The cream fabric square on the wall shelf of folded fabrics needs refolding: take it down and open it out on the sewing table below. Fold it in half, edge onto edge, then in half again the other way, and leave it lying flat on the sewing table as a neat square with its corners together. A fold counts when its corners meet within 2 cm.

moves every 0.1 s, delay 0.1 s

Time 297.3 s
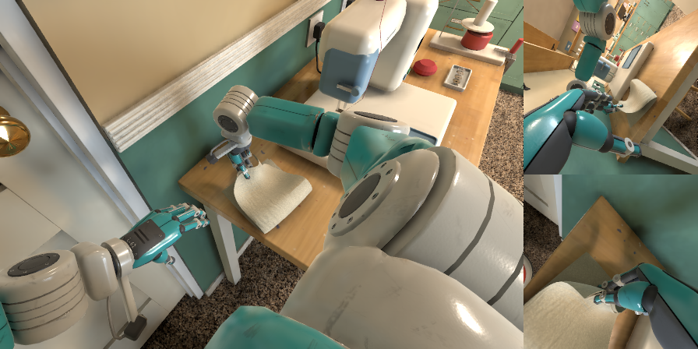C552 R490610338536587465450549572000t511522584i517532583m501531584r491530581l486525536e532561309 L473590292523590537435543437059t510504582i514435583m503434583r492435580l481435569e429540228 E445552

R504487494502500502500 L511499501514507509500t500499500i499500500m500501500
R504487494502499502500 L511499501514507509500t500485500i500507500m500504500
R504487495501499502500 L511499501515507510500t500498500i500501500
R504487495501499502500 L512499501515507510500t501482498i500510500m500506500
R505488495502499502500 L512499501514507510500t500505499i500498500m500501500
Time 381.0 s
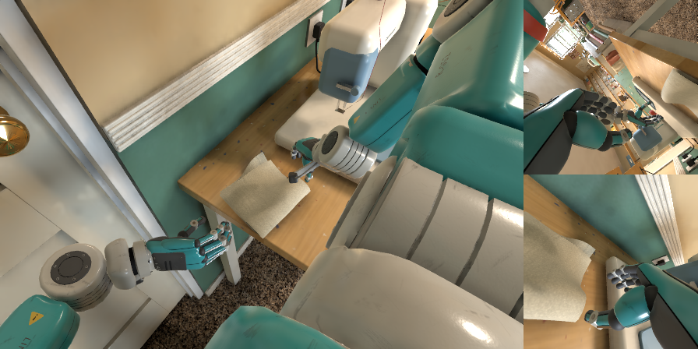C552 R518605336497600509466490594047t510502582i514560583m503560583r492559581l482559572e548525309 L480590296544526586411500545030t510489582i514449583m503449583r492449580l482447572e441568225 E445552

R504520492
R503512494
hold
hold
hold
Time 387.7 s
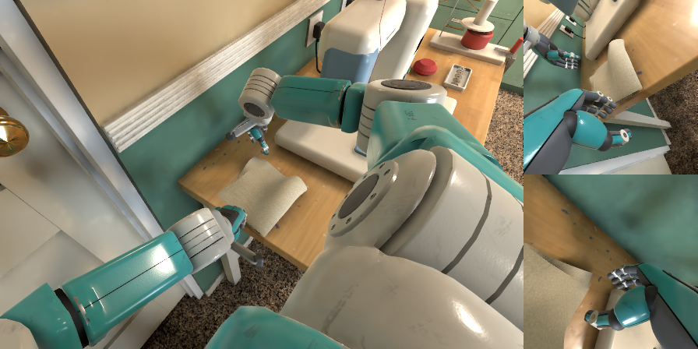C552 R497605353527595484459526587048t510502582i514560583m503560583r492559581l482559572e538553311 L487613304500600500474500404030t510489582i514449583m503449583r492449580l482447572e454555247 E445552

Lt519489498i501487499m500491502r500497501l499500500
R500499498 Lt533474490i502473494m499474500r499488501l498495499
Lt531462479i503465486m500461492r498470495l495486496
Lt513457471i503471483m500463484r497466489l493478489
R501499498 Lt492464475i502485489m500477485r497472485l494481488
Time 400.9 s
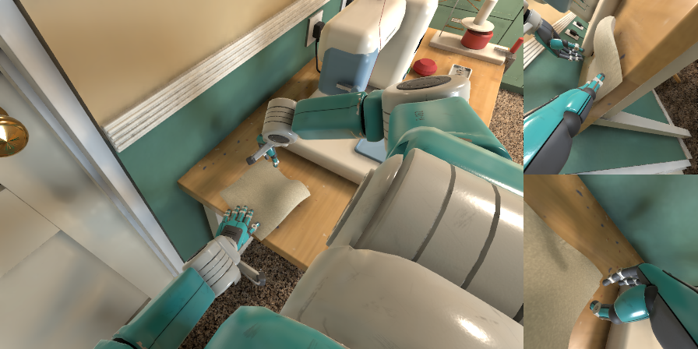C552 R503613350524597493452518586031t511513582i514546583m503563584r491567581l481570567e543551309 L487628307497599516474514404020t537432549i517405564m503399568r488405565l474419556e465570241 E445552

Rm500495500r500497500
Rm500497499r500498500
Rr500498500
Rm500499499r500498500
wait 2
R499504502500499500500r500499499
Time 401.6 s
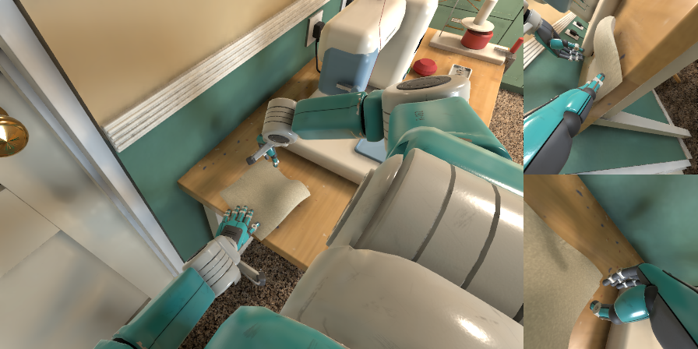C552 R503613350524597493452518586027t511513582i514546583m503555583r491560581l481570567e543551309 L487628307497599516474514404020t537432549i517405564m503399568r488405565l474419556e465570241 E445552

R498509506499498499500
R497512508499497499500r500499499
R497512508r500498500
R499509505500499500500
R500506501
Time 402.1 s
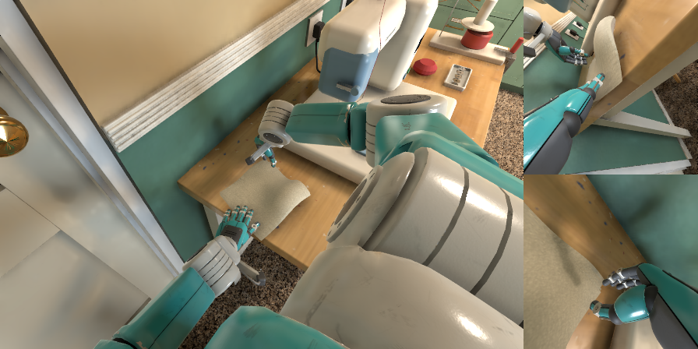C552 R502618353525597493450519584027t511513582i514546583m503555582r491558580l481570567e539557309 L487628307497599516474514404020t537432549i517405564m503399568r488405565l474419556e465570241 E445552

R501504499
R501504498
hold
hold
hold
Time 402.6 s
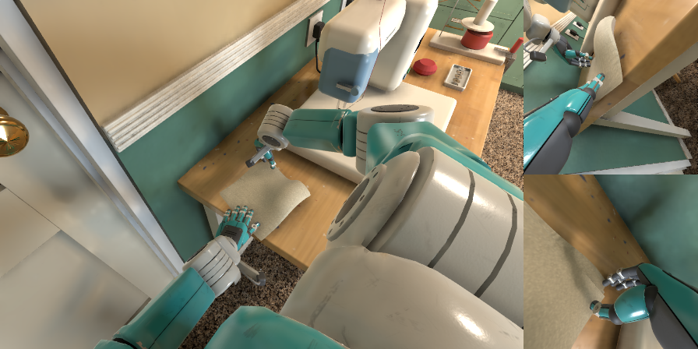C552 R502621354525597493449519584027t511513582i514545583m503555582r491557581l481570567e538559309 L487628307497599516474514404020t537432549i517405564m503399568r488405565l474419556e465570241 E445552

R500497498
R500495498
R500495499
R501498499502500501500
R501502499503500502500
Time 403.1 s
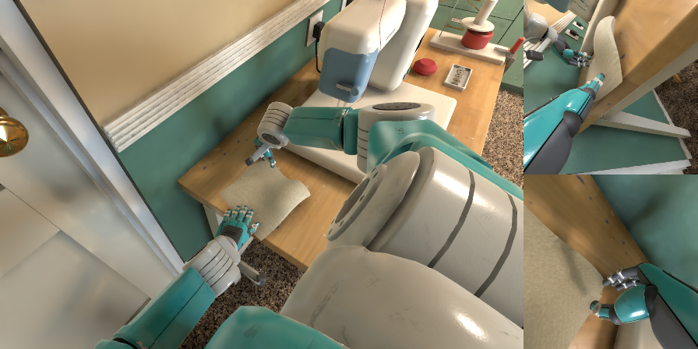C552 R502620355525597493449519584027t511513582i514545583m503555582r491557581l481570567e538558309 L487628307497599516474514404020t537432549i517405564m503399568r488405565l474419556e465570241 E445552

R500504498504500502500
R500503497505500502500
R501502497505500503500
R502501497505500503500i500501500
R501501497504500503500
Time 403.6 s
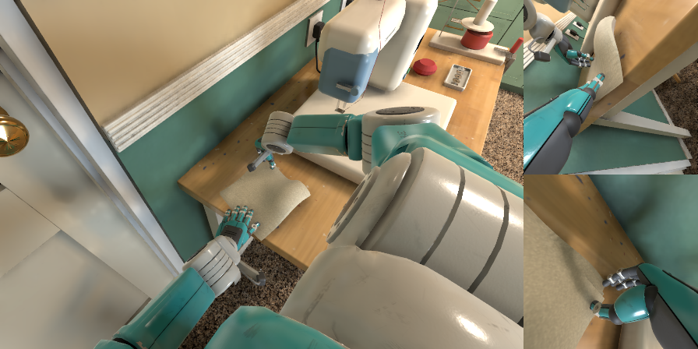C552 R502621355520598501449509585027t511513582i514544583m503555582r491557581l481570567e539559308 L487628307497599516474514404020t537432549i517405564m503399568r488405565l474419556e465570241 E445552

hold
R501501498501500500500
hold
hold
R501500498500500500500t501502500
Rt501508500
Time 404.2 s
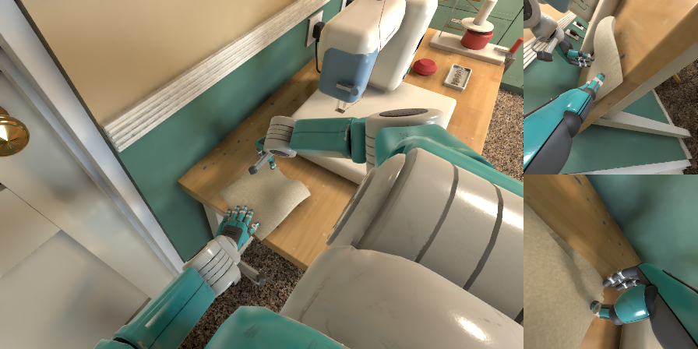C552 R502621355518598504449506586026t511513582i514544583m503555582r491557581l481570567e540559307 L487628307497599516474514404020t537432549i517405564m503399568r488405565l474419556e465570241 E445552

hold
Rt501508500
hold
hold
hold
hold
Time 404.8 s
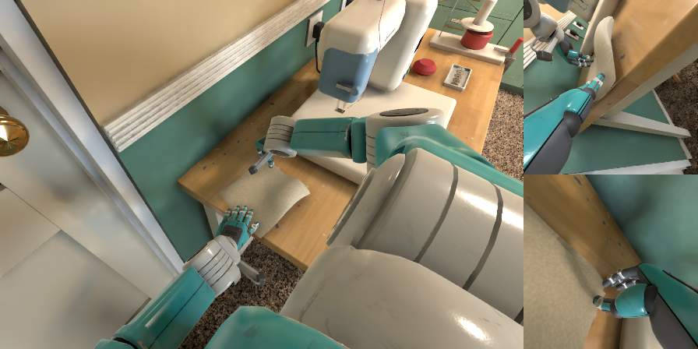C552 R502621355518598504449506586019t511521583i514544583m503555582r491557581l481570567e540559307 L487628307497599516474514404020t537432549i517405564m503399568r488405565l474419556e465570242 E445552

hold
R500500499495500497500
R500498500491500494500
R499495499492500495500
R500492498
R501487497498501499500
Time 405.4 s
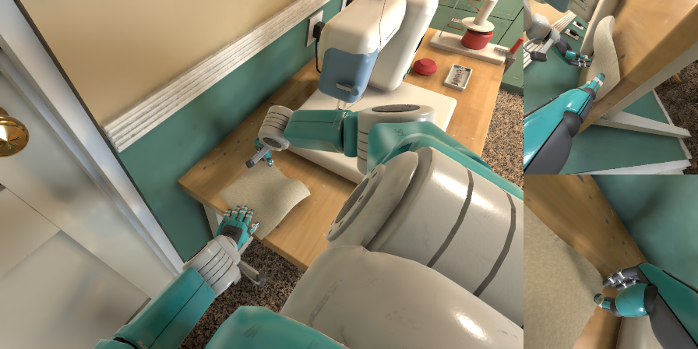C552 R502620355524597495449517585018t512523582i514545583m503555582r491557581l481570567e538559308 L487628307497599515474514404020t537432549i517405564m503399568r488405565l474419556e465570241 E445552

R501482497498503499500
R502477497498505499500
R502475496498505499500
R501483496
hold
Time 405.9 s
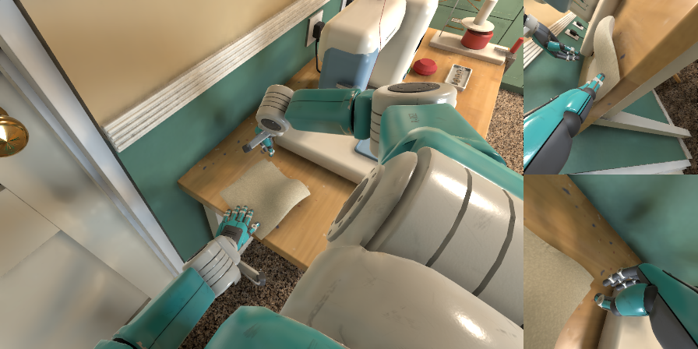C552 R502610354525596490455521587017t512523582i514545583m503555582r491557581l481570567e541553310 L487628307497599516474514404020t537432549i517405564m503399568r488405565l474419556e465570241 E445552

R500498498
hold
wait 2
R505497496499508500500
R510495493498516500500
R512494491497519500500
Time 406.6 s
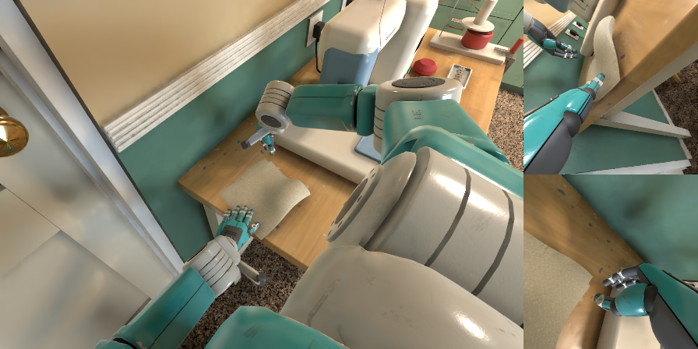C552 R504609353524596487462522590017t512523582i514545583m503555582r491557581l481570567e541551310 L487628307497599516474514404020t537432549i517405564m503399568r488405565l474419556e465570241 E445552

R512494490497519501500
R512494491497519500500
R512494491497519500500
R512494491497519501500
R512495491497518501500
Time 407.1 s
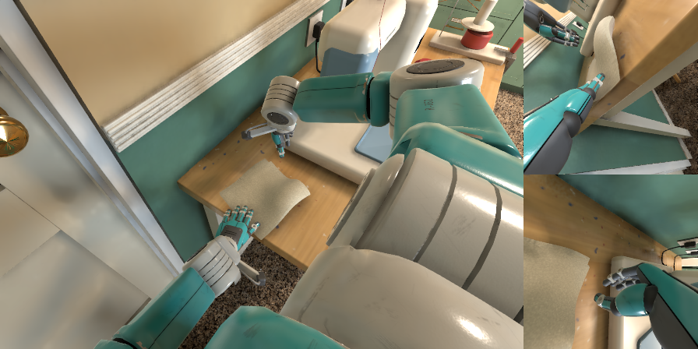C552 R509607349517595474494527596017t512523582i514545583m503555582r491557581l481570567e544547310 L487628307497599516474514404020t537432549i517405564m503399568r488405565l474419556e465570241 E445552

R512495491497518500500
R512494491497518500500
R512494491497519500500
R512494490497519500500
R512494490497519501500
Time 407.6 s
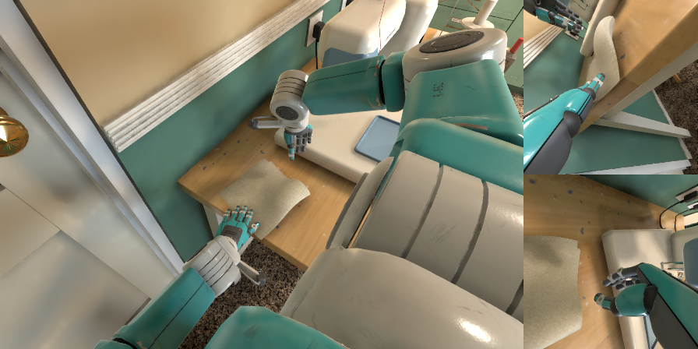C552 R515604345505593465527532591017t512523582i514545583m503555582r491557581l481570567e546540311 L487628307497599516474514404020t537432549i517405564m503399568r488405565l474419556e465570241 E445552

R512494491498518501500
R513495491498518500500
R513496490497518500500
R512499490497519501500
R512502490497519501500
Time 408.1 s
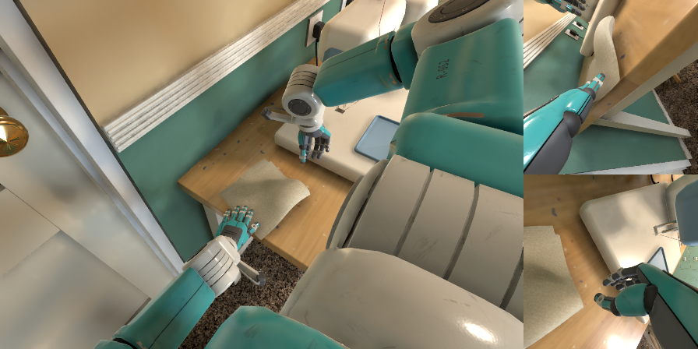C552 R521602341492592461555537575017t512523582i514545583m503555582r491557581l481570567e546531311 L487628307497599516474514404020t537432549i517405564m503399568r488405565l474419556e465570241 E445552

R512505490497518500500
R512506491497518500500
R512506490497519501500
R512506490497519501500
R512506490497518500500
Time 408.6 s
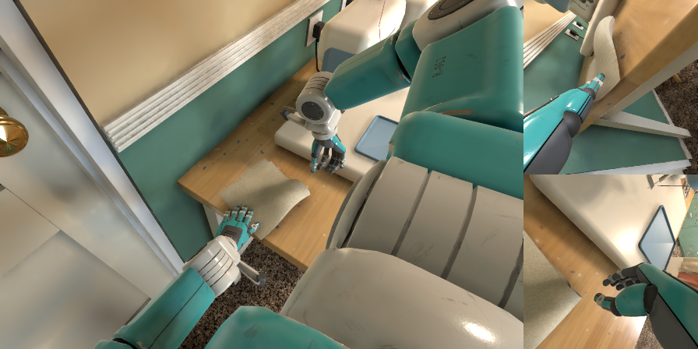C552 R526606336477589461576542550017t512523582i514545583m503555582r491557581l481570567e546529311 L487628307497599516474514404020t537432549i517405564m503399568r488405565l474419556e465570241 E445552

R512506490497518500500
R512506490497518500500
R512506490497518500500
R512506490497518500500
R512506490497519501500
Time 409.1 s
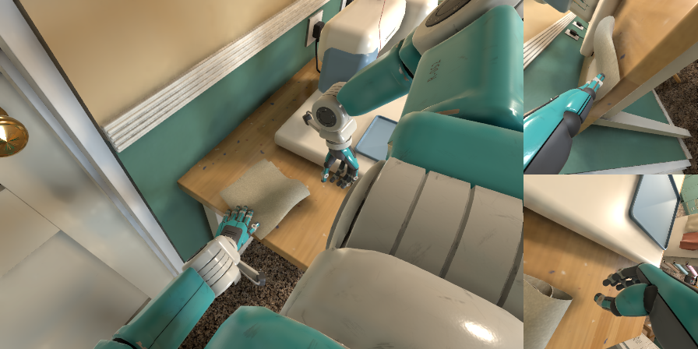C552 R532609332464587466588544520017t512523582i514545583m503555582r491557581l481570567e546529311 L487628307497599516474514404020t537432549i517405564m503399568r488405565l474419556e465570241 E445552

R512506490498519501500
R512506490498518500500
R511506490497518500500
R510506490497517500500
R507503493499510500500
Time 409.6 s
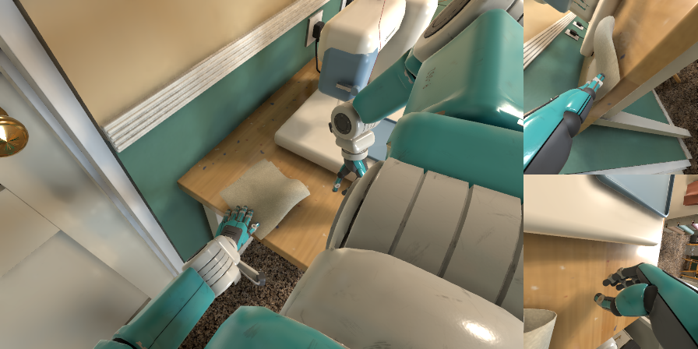C552 R538613328453585476588545487017t512523582i514545583m503555582r491557581l481570567e547530310 L487628307497599516474514404020t537432549i517405564m503399568r488405565l474419556e465570241 E445552

R503500496500504500500
hold
R500499499
hold
hold
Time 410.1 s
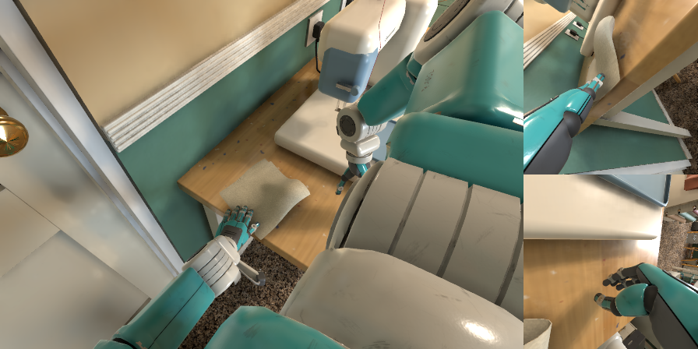C552 R539614327452585478587545481017t512523582i514545583m503555582r491557581l481570567e547530310 L487628307497599516474514404020t537432549i517405564m503399568r488405565l474419556e465570241 E445552

hold
hold
R500499498
R500499497
hold
R500499498
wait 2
Rt500494500i500504500m500506500r501506500l499502499
Rt500492501i500506501r500506500l498502499
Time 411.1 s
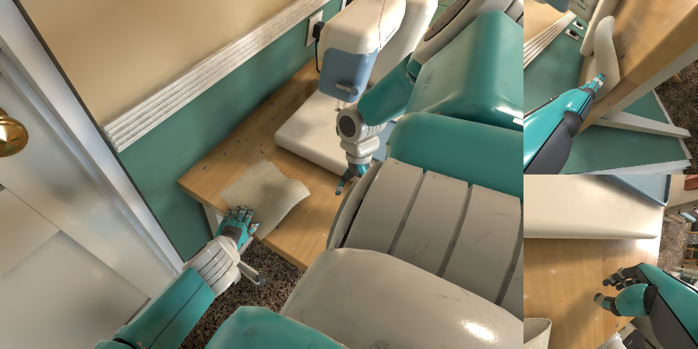C552 R539614327452585478587545481018t512523582i514545583m503555582r491557581l481570567e547530310 L487628307497599516474514404020t537432549i517405564m503399568r488405565l474419556e465570241 E445552

Rt500491500i500506500m500506500r500506499
Rt499491500i500506500m500506500r499506499l499502499
Rt499491500i501506500m500506500r499506499l499502499
Rt499491499i501506500m500506499r499506499
Ri501506499m500506499r499506498l499502499
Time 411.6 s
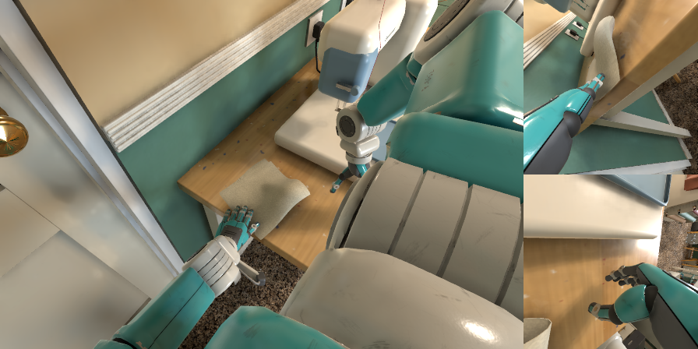C552 R539614327452585478587545481041t511509583i514555584m503566583r491568580l478573565e547530310 L487628307497599516474514404020t537432549i517405564m503399568r488405565l474419556e465570241 E445552

Ri500506499m500506499r500506498
Ri500506499m500506499r500506498l499502499
Ri500506499m500506498r500506498
Ri500506498m500506498r499506497l500502499
Ri500506499m500506498r499506497l500502498
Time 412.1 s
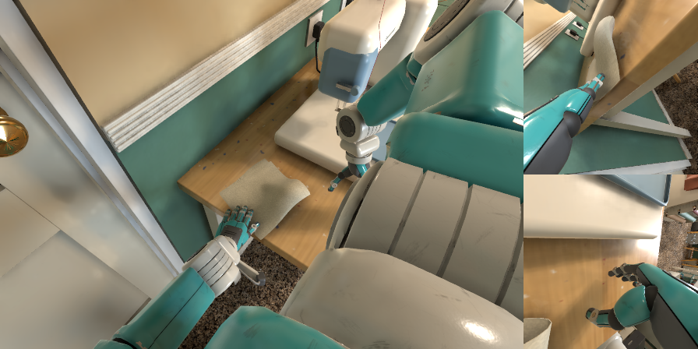C552 R539614327452585478587545481055t511505582i515565582m503575580r490577577l477575563e547530310 L487628307497599516474514404020t537432549i517405564m503399568r488405565l474419556e465570241 E445552

R499498500499501500500i501506498m500506497r499506497
R493489505496505498500i501506498m500506497r500506497
R486480511493510496500i501506498m500505498r500505497 L501499498500500501500
R483477514492512495500i500506497r500504497
R482479513492512495500i500506497m500502499r500503498 L500499498501499502500
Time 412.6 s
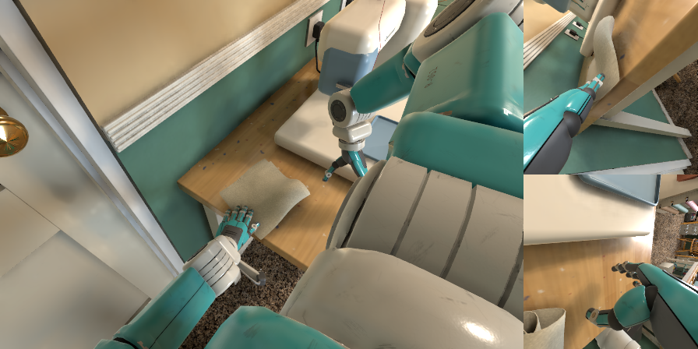C552 R535609331453585477587540469063t511504582i516575579m503584577r490586572l478575563e547531311 L487628307496599515474514404020t537432549i517405564m503399568r488405565l474419556e465570241 E445552

R480488509494511496500i500506497m500502499
R479497504497510497500i500506497
R478503503498509498500t500501500i501506496r500501499
R478504503497509498500i501505496m500501500r500502499
R478505502497509498500i501505496
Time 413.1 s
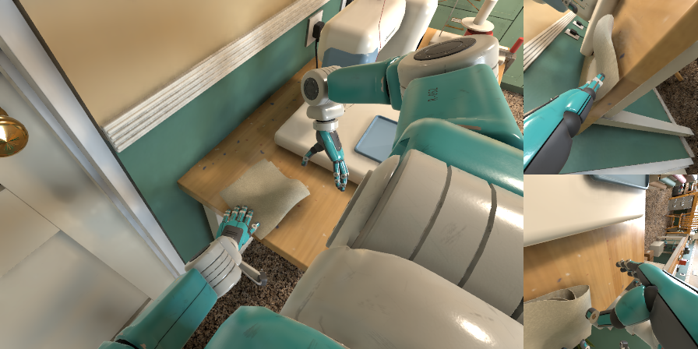C552 R524606336454586478581531450063t511505582i516584574m502587576r489589570l478575563e545542311 L487628307494599516475514404020t537432549i517405564m503399568r488405565l474419556e465570241 E445552

R479504502498508499500t501500500i500505496m500501500l499502499
R486502500t502500500m500501500r500501499
Rt503499501i500503498m500502500
R500499498500500500500t504499500i500502498l500502498
Rt504499500m500502499l499502498
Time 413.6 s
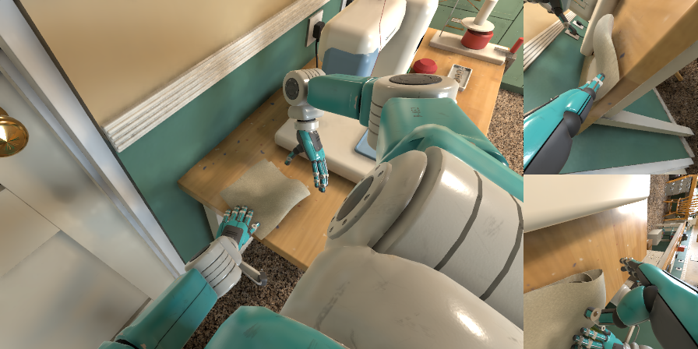C552 R517607337453586480577528442063t513504582i517591569m502589576r489592568l477577561e540551311 L487628307494599516475514404020t537432549i517405564m503399568r488405565l474419556e466570241 E445552

Ri500502498m500503499
Rt502500500i500502498l499501498
Rm500502499l500501498
Rt501500500i500501499m500503498l500501499 L500498497
hold
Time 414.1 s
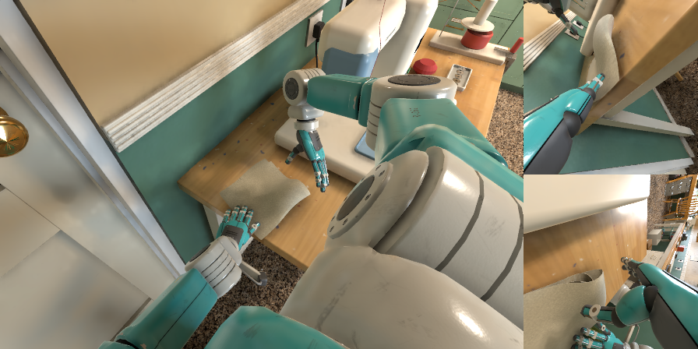C552 R517608337453586479577528442063t517504582i517592567m502593575r489592568l476579559e540551311 L487628307494599516475514404020t537432549i517405564m503399568r488405565l474419556e466570241 E445552

Rt501498500
Rm500502499
Rt500497500
hold
R500503497t500498500
R498509495
R497514494t500499500
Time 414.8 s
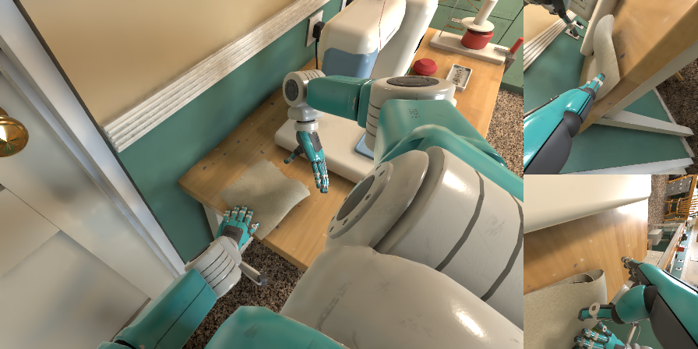C552 R516609337453586479577528442063t518500582i517593567m502597572r489592568l476580558e539551311 L487628307494599516475514404020t537432549i517405564m503399568r488405565l474419556e465570241 E445552

R497516494t499498500
R498515494
R500512493t498498501
R502508492t498498501
R504504492t495499500
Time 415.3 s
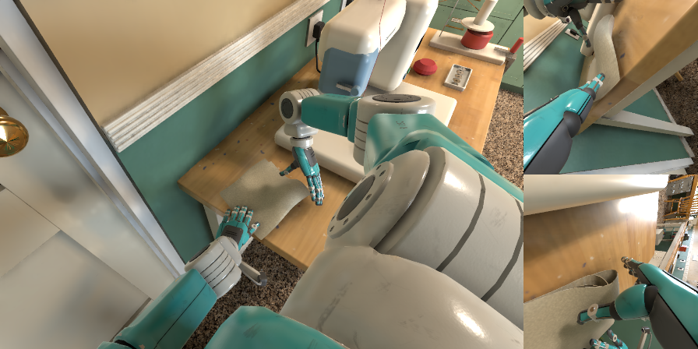C552 R515616335453586479577528442063t516498582i517593567m502597572r489592568l476580558e537556310 L487628307494599516475514404020t537432549i517405564m503399568r488405565l474419556e465570241 E445552

R505501492t494499500
R505500493t495499500
R504499493
R504499493
R504499493t499499500
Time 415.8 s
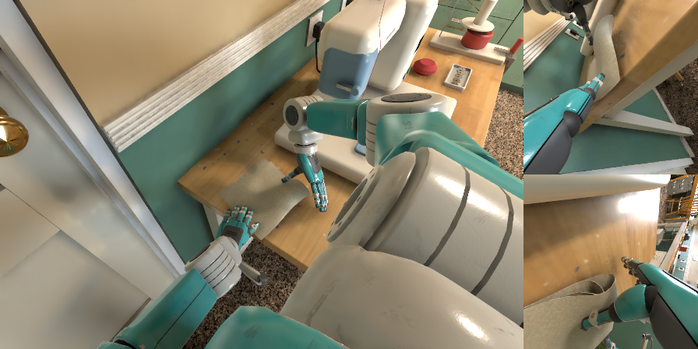C552 R517618332453586480577528442063t509496582i517593567m502597572r489592568l476580558e540555309 L487628307494599516475514404020t537432549i517405564m503399568r488405565l474419556e465570241 E445552

R504498493
R504498494
R503499493t500501500
R503499494
Rt501500500
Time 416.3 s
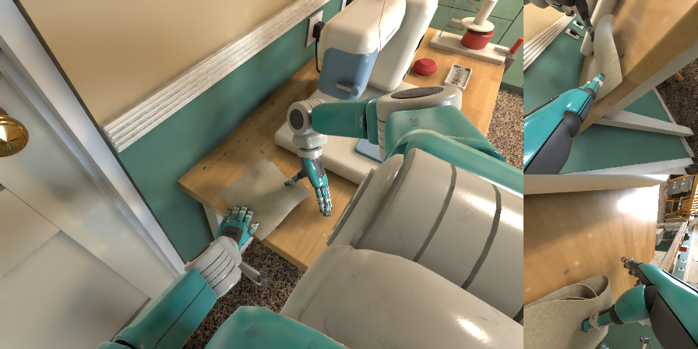C552 R519618329453586480577528442063t509495582i517593567m502597572r489592568l476580558e543553309 L487628307494599516475514404020t537432549i517405564m503399568r488405565l474419556e465570241 E445552

Rt500499500
Rt500498500
Rt500499500
R501499497
R503500496
R504500495t500501500
R504500494
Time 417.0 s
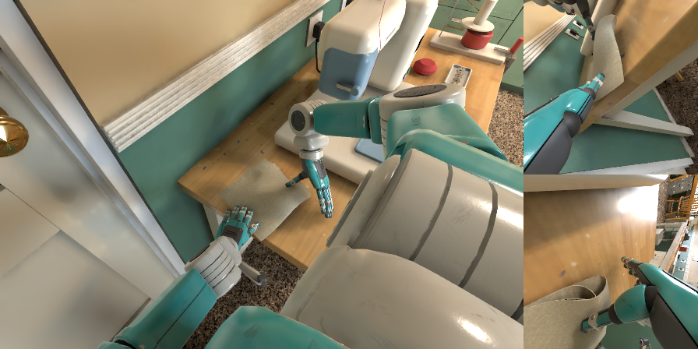C552 R520618329453586479577528442063t509494582i517593567m502597572r489592568l476580558e543553309 L487628307494599516475514404020t537432549i517405564m503399568r488405565l474419556e465570241 E445552

R504501494
R503501494t500499500
R504500494
R505499494
R505499495t500501500
